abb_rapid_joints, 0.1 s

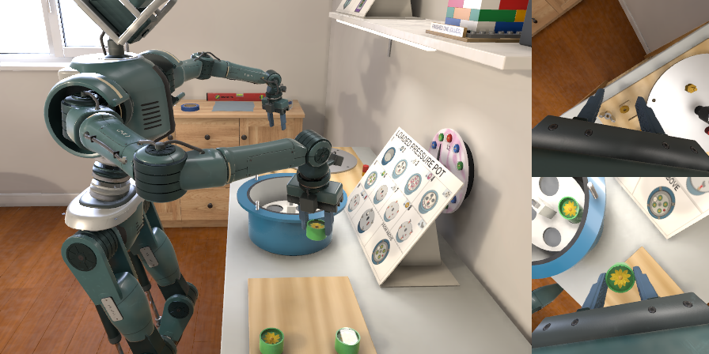R joints 83 44 -85 83 -88 77 -32, 552 -211 148, 10 24 -97, 93 -36 1, 45. L joints 91 83 -107 57 -88 66 29, 377 726 105, 11 18 -98, 82 -57 -1, 56. Torso joints 464. Base. Camera 534 -1089 635, -10 91 -39, 99 12 1
T_ROB_R: MoveAbsJ [83.1,44.4,-84.8,83.1,-87.7,76.6,-31.6], vmax, fine, tool0;
T_ROB_R: g_MoveTo 44.8;
T_ROB_L: MoveAbsJ [90.9,83.5,-107.0,56.7,-87.6,66.4,29.2], vmax, fine, tool0;
T_ROB_L: g_MoveTo 55.7;
Set_torso [464.1];
Set_base [0.0,0.0,0.0];

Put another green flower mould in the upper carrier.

T_ROB_R: MoveAbsJ [84.3,40.7,-84.2,87.5,-86.6,79.2,-33.0], vmax, fine, tool0;
T_ROB_R: g_MoveTo 42.0;
T_ROB_L: MoveAbsJ [90.9,83.4,-107.0,56.7,-87.5,66.4,29.2], vmax, fine, tool0;
Set_base [-0.2,0.1,0.0];
